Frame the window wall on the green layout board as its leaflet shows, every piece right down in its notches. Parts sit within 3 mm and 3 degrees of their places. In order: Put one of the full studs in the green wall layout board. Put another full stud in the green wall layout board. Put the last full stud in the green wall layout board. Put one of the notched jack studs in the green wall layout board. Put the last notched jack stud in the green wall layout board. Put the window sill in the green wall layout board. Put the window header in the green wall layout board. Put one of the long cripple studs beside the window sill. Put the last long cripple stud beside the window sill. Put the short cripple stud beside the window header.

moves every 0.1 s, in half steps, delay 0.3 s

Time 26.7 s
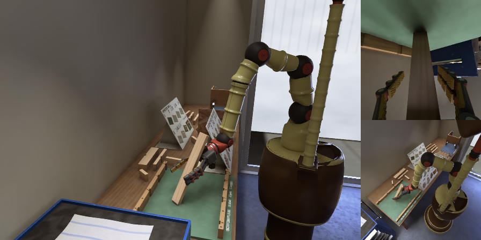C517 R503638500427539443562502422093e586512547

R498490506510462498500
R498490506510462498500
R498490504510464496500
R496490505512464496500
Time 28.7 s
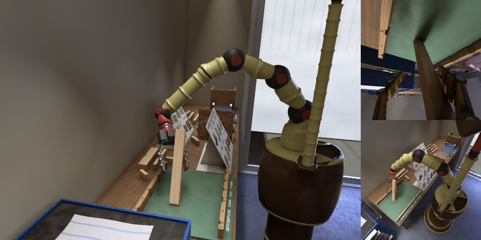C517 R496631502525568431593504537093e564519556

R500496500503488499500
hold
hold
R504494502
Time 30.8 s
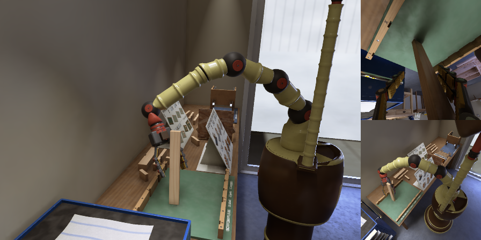C517 R496629493538582457584489554093e561523542

R503496499
hold
hold
hold
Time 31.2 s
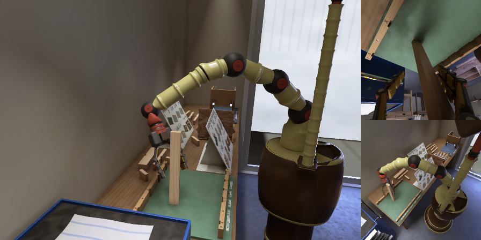C517 R496629492538583459584488554092e561523541

R502496501500496500500
R502494501498492499500
R502494501496488500500
R502494501494484500500
R500494500494480500500
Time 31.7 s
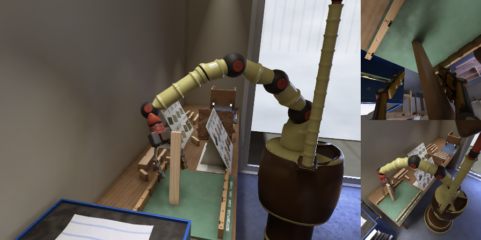C517 R495629492539583459583488555093e561523541

R498494499494478500494
R499496502494476500500
R500494504492476499486
R501494507492476499500
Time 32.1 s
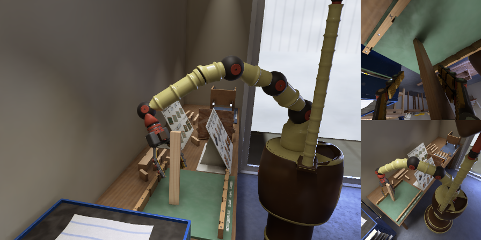C517 R495629492544581461575490565093e559527540

R501494509492474499479
R501494509492474499500
R501494507492474499479
R502494505492476499500
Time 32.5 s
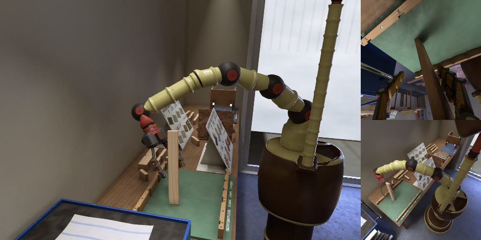C517 R494628493551579465563494577089e555533539

R502494505494478500489
R501494507494478500500
R501494507494480500489
R503496508494484500500
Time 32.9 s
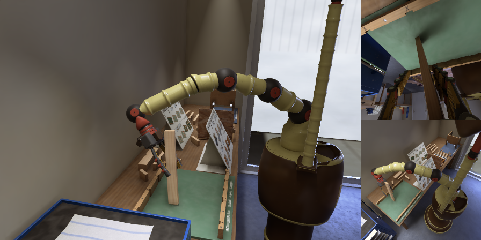C517 R493628494558577471546498589061e552541537

R503496508496486500490
R503496508497488501500
R504496506497492501500
R505496504498494499500
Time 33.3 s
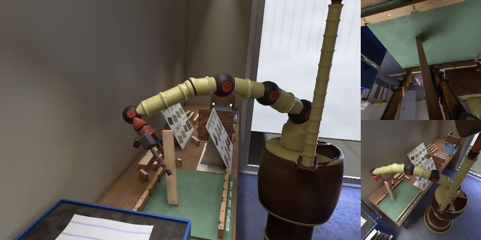C517 R493627496561575476535502594047e550545536

R504494502498496499500
hold
hold
hold
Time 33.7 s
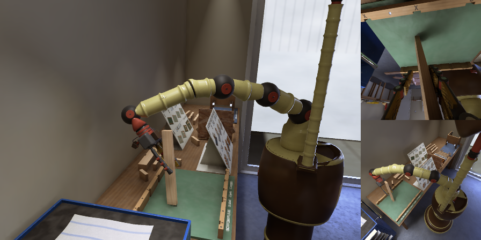C517 R493627496562575478530503595045e549547536

R504496500500500500491
R502496496500500500479
R500498494
R500498494
R502496494
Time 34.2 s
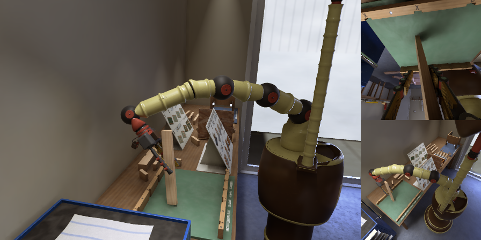C517 R493627496563575478530503595045e549547536

hold
hold
R506496502499500502483
hold
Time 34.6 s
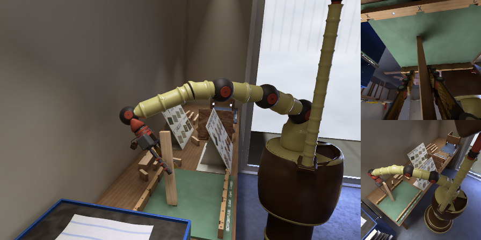C517 R492627495563575478530503595029e549550535

hold
hold
hold
hold
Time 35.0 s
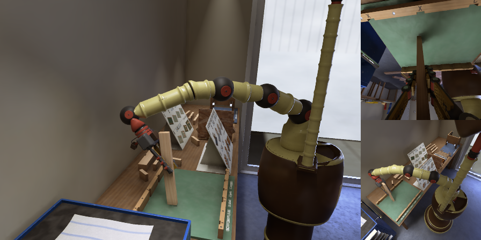C517 R492627495562575478530503595019e549549535

hold
hold
hold
hold
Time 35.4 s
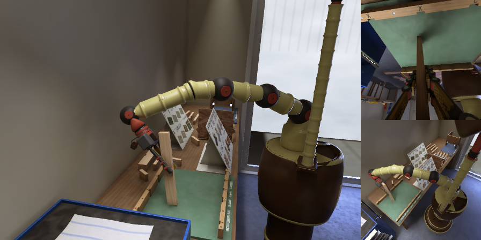C517 R492627495562575478530503595018e549549535

R506496502
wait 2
R512496496505500504500
R522496490509500510500
R527498487511498515500
R527498487509498515500
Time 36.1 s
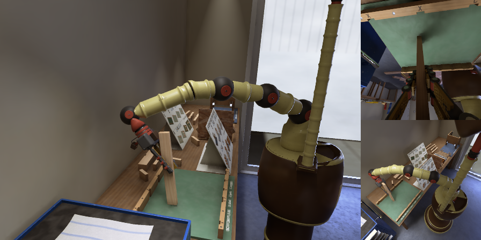C517 R492627495562575478530504595018e549548535

R518498492506500511500
R510498496504500506510
R506496500503500503509
hold
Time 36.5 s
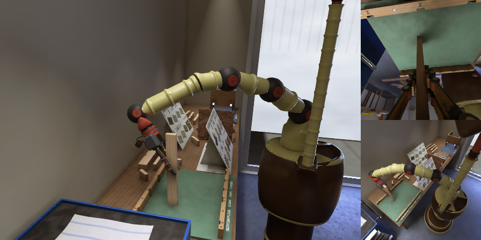C517 R497628492555582483529500596018e554537532

hold
hold
hold
hold
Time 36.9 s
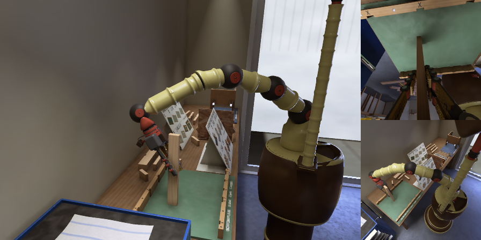C517 R497628492553583485529499596028e556534531

hold
hold
hold
hold
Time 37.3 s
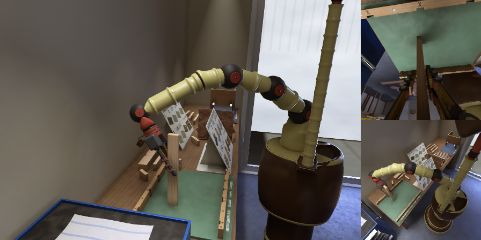C517 R497628492553583485529499596027e556534531

hold
hold
hold
R497494503497500497504
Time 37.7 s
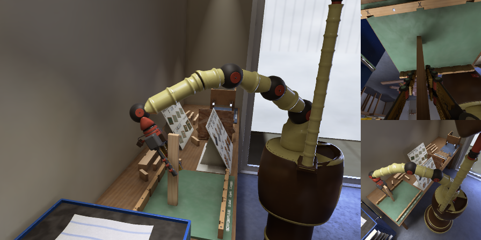C517 R497628492553583485529499596027e556534531

R490494504497500492500
R484494508496500490500
R484494508496500490500
R484492508494502489500
R488492508495502491500
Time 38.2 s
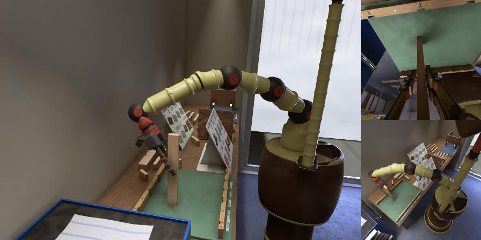C517 R496627492555582484529499596027e554537532

R492494508496500494500
R498492504497500497500
R504496502497500497500
hold
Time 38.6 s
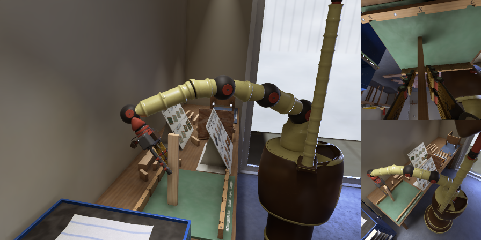C517 R491627494561577481530500595031e549549534

hold
R506496502500500500477
R506496502
hold
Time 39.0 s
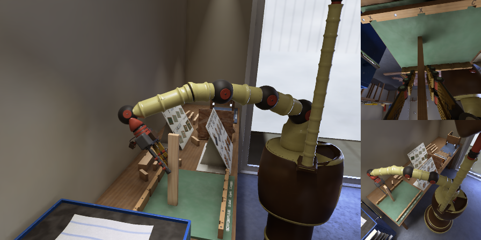C517 R490627494562575480530501596031e548552534

hold
hold
hold
hold
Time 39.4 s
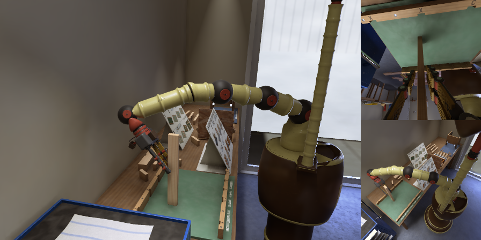C517 R490626494563575480530501596027e548552534

hold
hold
hold
hold
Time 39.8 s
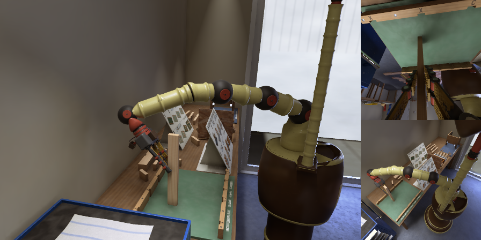C517 R490626494563575480530501596019e548552534

hold
R506472502
R504448500499502502500
R505438498490504509500
R509446495479508513500
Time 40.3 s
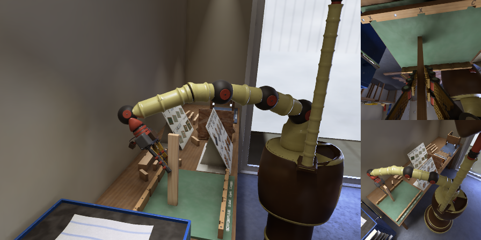C517 R490627494563575480530501596018e548552534

R511456489473512519500
R510464482473514523500
R511472474474514526500
R513478469476514527500
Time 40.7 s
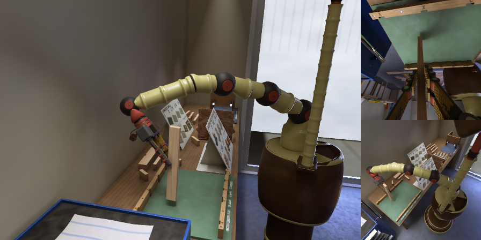C517 R491617493559576473532509594018e551541536

R515486465479514530500
R515490463482516532500
R518494462486516533500
R519498460489516532500
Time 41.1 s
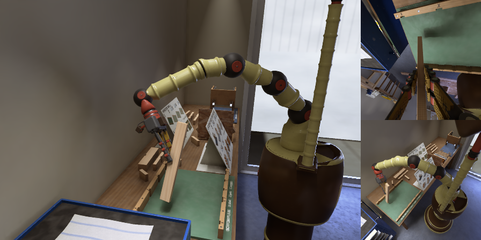C517 R493612487539578451538535586018e564517542

R519504460492516534500
R517510459496516535500
R516514461502516538500
R517518464506514537500
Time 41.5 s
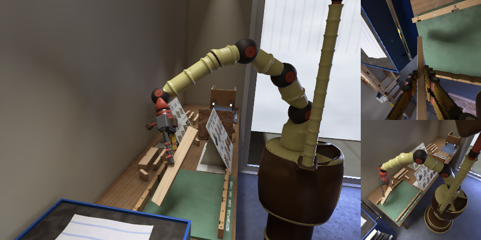C517 R495612480518579441538550578018e574507542

R517520466511512535500
R516524468514510534500
R513526469517510533500
R512530472519508532500
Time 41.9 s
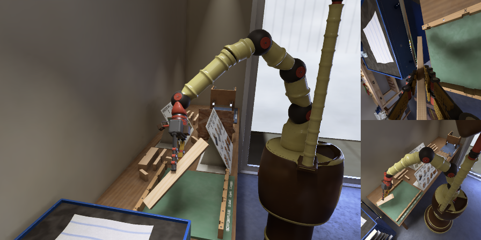C517 R499616472488580442531559574018e589497538

R513530475524508532500
R513530479525506528500
R509522484521504522500
R506516492514502514500
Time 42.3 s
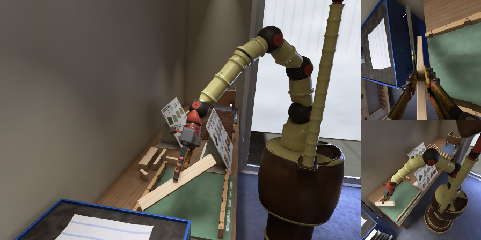C517 R501623466466582453524555580018e596496532

R501510492511502511500
R501504492509502510500
R505508493511502509500
R508518492515502511500
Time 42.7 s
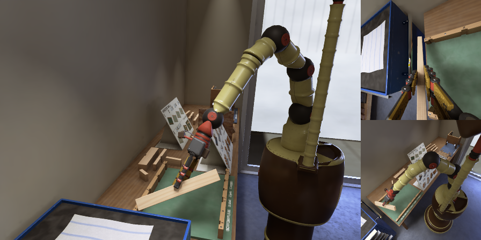C517 R502628464453581466519547586018e597495525

R509526495520504515500
R505528493525504517500
R506530496531506519500
R504530495533506520500
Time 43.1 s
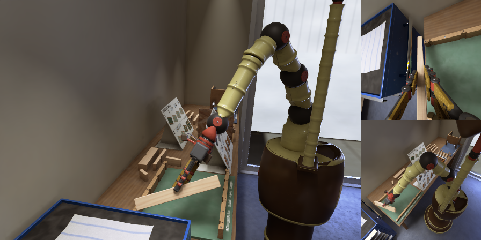C517 R502631462447581474517541590018e594494518

R504532495533506520500
R502530496534508518500
R501528498532508516500
R501524498529508514500
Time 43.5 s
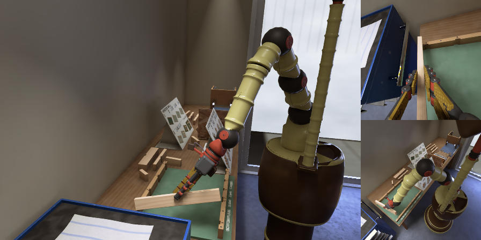C517 R503637461437577491517525595018e594499509

R501516498520506510500
R502508501512504507500
R502498501
R504498502502500501500
